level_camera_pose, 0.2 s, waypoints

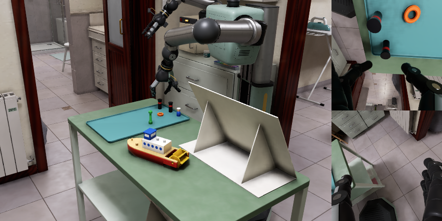R -109 352 2119, -64 73 -24, -14 20 97, 126, tips 0 -75 145, 23 74 147, 0 74 147, -23 74 147. L -25 560 1627, -20 93 30, -83 0 -56, 53, tips 0 36 145, 23 -101 131, 0 -35 147, -23 -99 132. Base. Camera 654, 0 37 93, 100 -1 0
R473588780436573476486520597126t500500500i500500500m500500500r500500500 L494640657480593530417500444053t500500500i500500500m500500500r500500500 B500500500

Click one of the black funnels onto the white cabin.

L494643658479593531417500444054i500497497r500496496
